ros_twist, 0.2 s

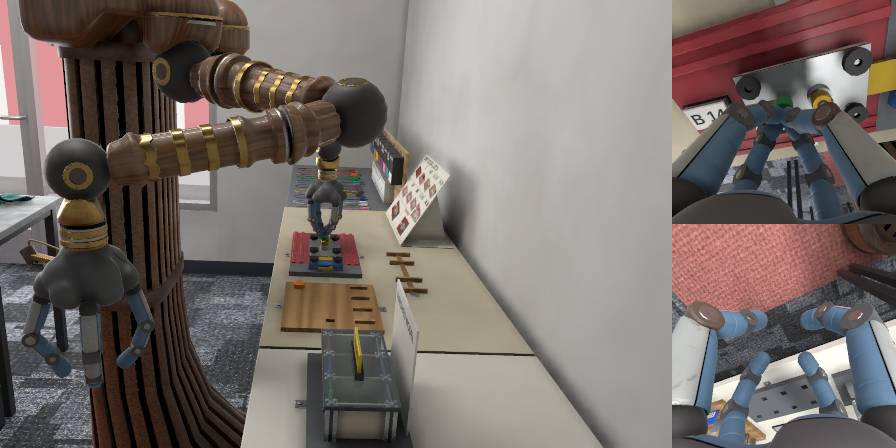R 46 -721 197, 0 0 -100, 94 34 0, 60, tips 0 -40 179, 40 0 179, 0 40 179, -40 0 179. L 401 321 78, 0 1 -100, 52 -86 0, 0, tips 0 5 175, 9 -3 177, 1 -13 179, -12 0 179. Base. Camera 349 -1459 644, 5 96 -29, 100 -3 5

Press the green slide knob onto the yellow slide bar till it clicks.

right_twist: {linear: {x: 0.005, y: 0.003, z: 0.001}, angular: {x: 0.00, y: 0.00, z: 0.00}}
right_gripper: {position: 0.060}
right_thumb: {thumb_x: 0.000, thumb_y: 0.000, thumb_z: 0.000}
right_index: {index_x: 0.000, index_y: 0.000, index_z: 0.000}
right_middle: {middle_x: 0.000, middle_y: 0.000, middle_z: 0.000}
right_ring: {ring_x: 0.000, ring_y: 0.000, ring_z: 0.000}
left_twist: {linear: {x: 0.002, y: 0.003, z: 0.051}, angular: {x: 0.00, y: 0.00, z: 0.00}}
left_gripper: {position: 0.000}
left_thumb: {thumb_x: 0.000, thumb_y: 0.193, thumb_z: 0.110}
left_index: {index_x: 0.244, index_y: 0.001, index_z: 0.179}
left_middle: {middle_x: 0.001, middle_y: -0.239, middle_z: 0.182}
left_ring: {ring_x: -0.244, ring_y: 0.002, ring_z: 0.182}
cmd_vel: {linear: {x: 0.000, y: 0.000}, angular: {z: 0.00}}
